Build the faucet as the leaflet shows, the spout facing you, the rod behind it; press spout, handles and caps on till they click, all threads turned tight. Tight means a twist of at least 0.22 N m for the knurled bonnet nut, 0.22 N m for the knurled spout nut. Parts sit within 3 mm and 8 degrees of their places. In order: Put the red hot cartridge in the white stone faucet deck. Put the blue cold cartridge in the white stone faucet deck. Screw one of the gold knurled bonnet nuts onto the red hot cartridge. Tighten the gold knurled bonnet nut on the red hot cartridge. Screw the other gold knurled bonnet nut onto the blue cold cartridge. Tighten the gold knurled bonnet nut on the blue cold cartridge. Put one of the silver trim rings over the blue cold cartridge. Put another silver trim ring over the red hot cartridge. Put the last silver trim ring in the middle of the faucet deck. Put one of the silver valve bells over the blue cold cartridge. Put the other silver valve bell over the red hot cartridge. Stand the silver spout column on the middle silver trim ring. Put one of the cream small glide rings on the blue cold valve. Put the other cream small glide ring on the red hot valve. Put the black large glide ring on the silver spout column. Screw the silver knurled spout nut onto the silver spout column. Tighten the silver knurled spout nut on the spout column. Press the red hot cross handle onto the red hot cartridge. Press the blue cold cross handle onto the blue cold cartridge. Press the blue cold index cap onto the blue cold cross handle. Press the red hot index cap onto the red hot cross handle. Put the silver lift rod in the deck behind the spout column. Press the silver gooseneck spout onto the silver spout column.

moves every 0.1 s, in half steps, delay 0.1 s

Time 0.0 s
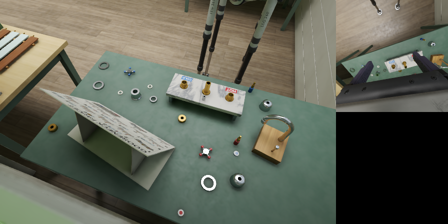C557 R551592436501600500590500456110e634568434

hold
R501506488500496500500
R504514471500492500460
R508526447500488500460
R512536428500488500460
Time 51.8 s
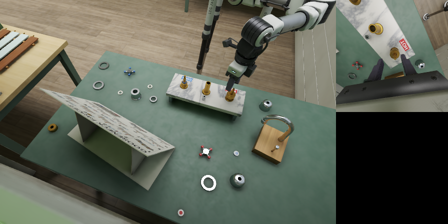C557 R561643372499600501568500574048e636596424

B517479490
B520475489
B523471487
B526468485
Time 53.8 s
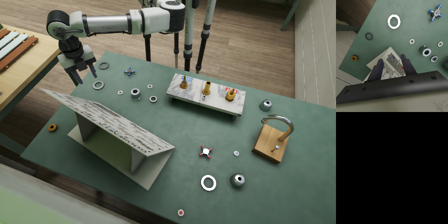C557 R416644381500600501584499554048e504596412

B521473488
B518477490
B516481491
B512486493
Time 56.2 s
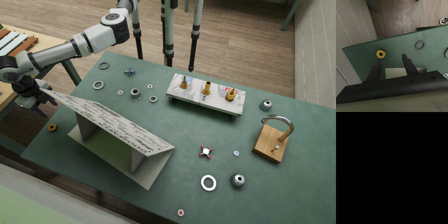C557 R379664354500600501530499595054e451606409

R482546456499466502500
R489542470497474500500
R495536487498482499500
R497522493
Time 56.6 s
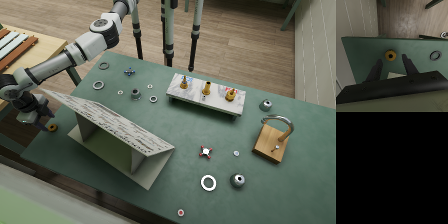C557 R376674346500600500508500600054e440611410

R498508499
hold
hold
hold
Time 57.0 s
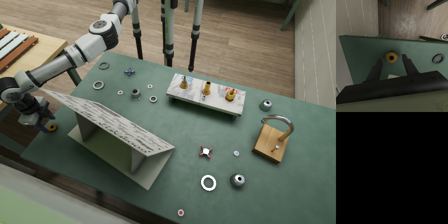C557 R376675345500600500506500600054e439613410

hold
R501512498499498502500
R501526498
R501530498500500500500
R500526497500502500460
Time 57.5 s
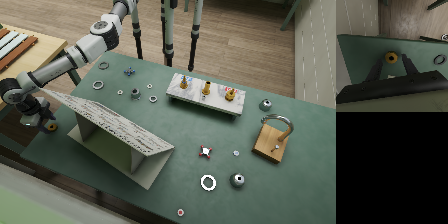C557 R376678345500600500505500600054e439614410

R498516499500502500460
R500506500500498500460
hold
R501498498500500500460
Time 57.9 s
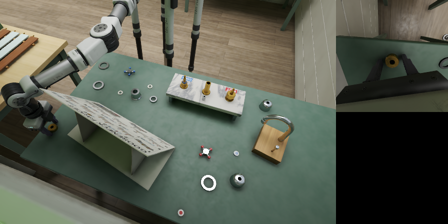C557 R376682345500600500505500600046e439616410

R500498500500500500465
hold
hold
hold
hold
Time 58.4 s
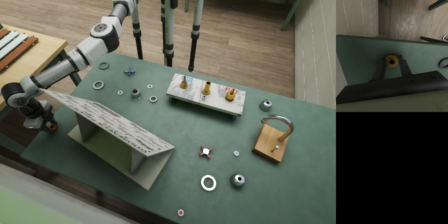C557 R376682345500600500505500600034e439616410

hold
R502480504500496500500
R502458514500490500500
R505442541500480500500
R510440569500472500500
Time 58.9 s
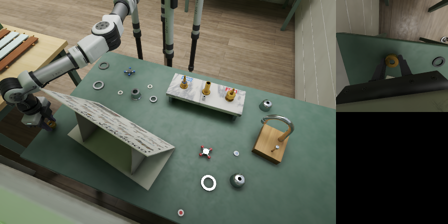C557 R376676347500600500499500600034e441614410

R515444586502468501500
R515448596502468501500
R514452601503470500500
R515458604503470500500
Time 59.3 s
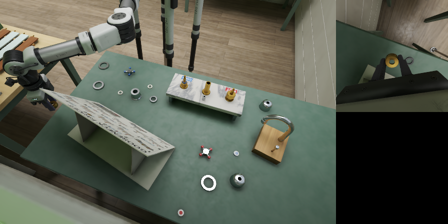C557 R379664366499600499476501597034e457605410

R516460605501470498500
R516460605501470498500
R516462605503470500500
R513464605502470501500e535476513
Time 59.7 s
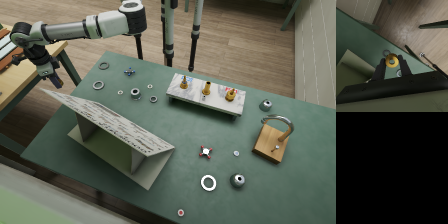C557 R382656389500600499455501589034e469598412

R513468603502470501500
R515470596503468500500
R513476575503470500500
R507484552501474498500
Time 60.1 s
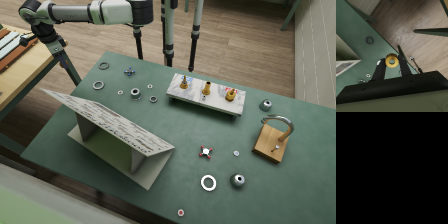C557 R385649410500600499436500577034e475592415

R502494528501484498500
R499498509
hold
hold
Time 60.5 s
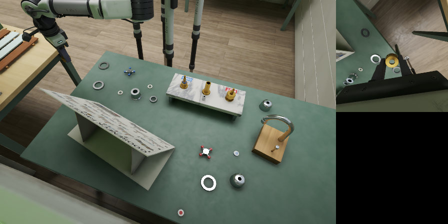C557 R386648415500600499429501570034e476589416

hold
B500503504
B500507510
B499512518
B499517525
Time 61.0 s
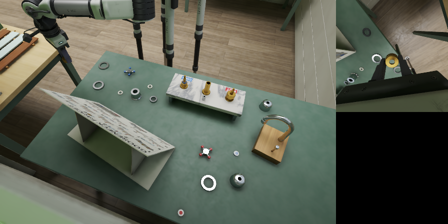C557 R388648413501600499428501569034e478589415

B499522532
B499526538
B499530544
B499533549
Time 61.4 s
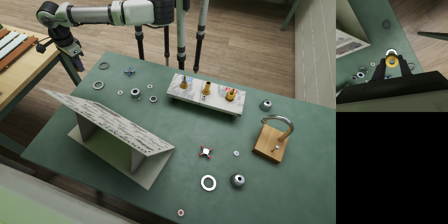C557 R407648398500600500422501562034e497589409

B498536553
B498538557
B497540560
B497542563
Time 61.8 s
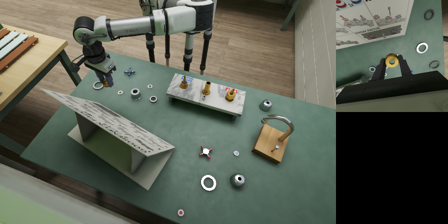C557 R443648376500600500413500549034e530589401

R502500501499500502500 B497543564
B498543564
B497542563
B497542562
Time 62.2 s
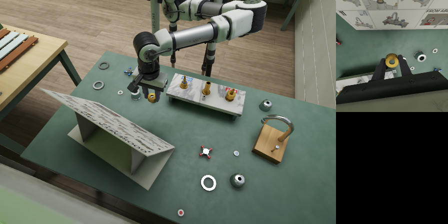C557 R491648358500600499405500532034e572589400

B497540560
R500498500 B498538557
B498535553
B499533549
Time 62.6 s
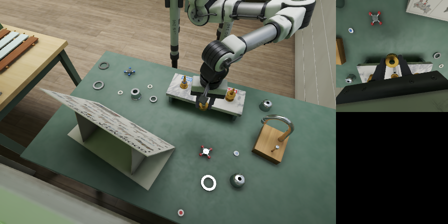C557 R538648350500600499401500514034e610589405

B499529543
B499525537
B499521531
B500516525
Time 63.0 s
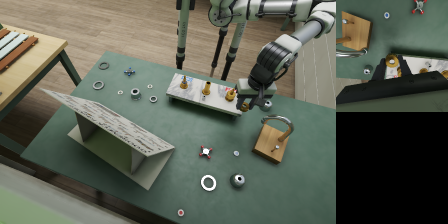C557 R574648350500600499400500500034e638589414

B500511517
B500506510
hold
hold
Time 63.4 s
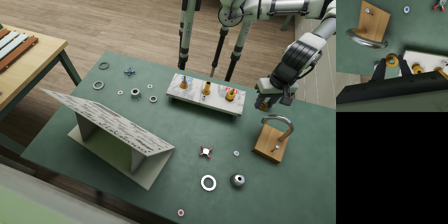C557 R588648351500600499400500495034e648589419

hold
hold
hold
R483494510500490500500
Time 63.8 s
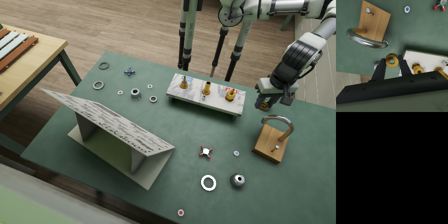C557 R588648351500600499400500495034e648589419

R463488521500482500500
R441482534500478500500
R425476543500476500500e481474482
R416476549502476501500e480498466
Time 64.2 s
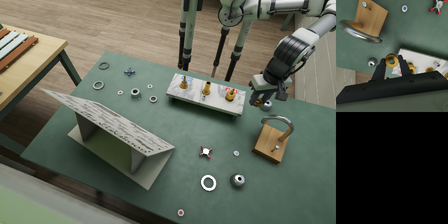C557 R581645355500600499401500484034e647585417

R414476549502476501500e476498461
R412478551502476501500e471498455
R410480551502478501500e464500447
R410482551502478501500e456484451
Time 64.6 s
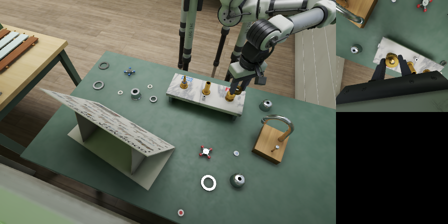C557 R562640365500600499406500466034e641584409

R410484551500476500500e449486447
R408488553500476500500e444494441
R410492551500476503500e436508435
R410498551500476503500e428506436
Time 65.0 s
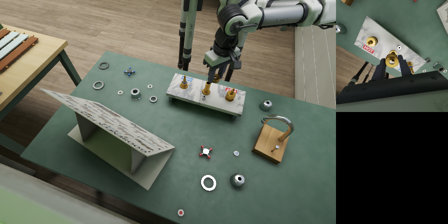C557 R542637376501600499413500450034e630581397

R411508552502476501500e420510436
R421526545502474501500e423516443
R436540535502476501500e435514456
R462544522502482501500
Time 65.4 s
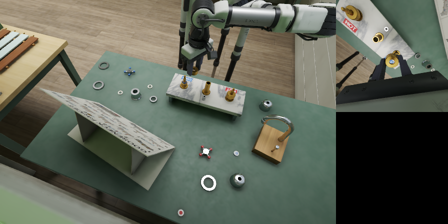C557 R524639387500600500424500435034e614584383

R486540510499490502500
R497524500
hold
hold
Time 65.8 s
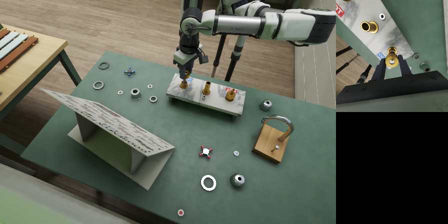C557 R519647390500600500430500428034e608585380

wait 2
R500502500
R499506502
R496510502
R497510500
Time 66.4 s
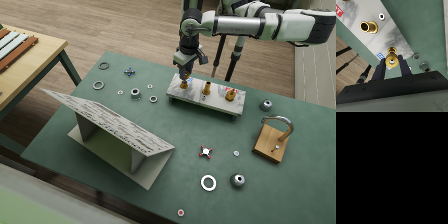C557 R518648390500600500430500429034e608585379

R500510500
R500510500
R500512500
R499512502
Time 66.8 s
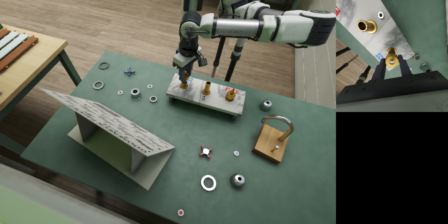C557 R518650390500600500430500428034e608586379

R499510502
R500510500
R500510500
R500512500
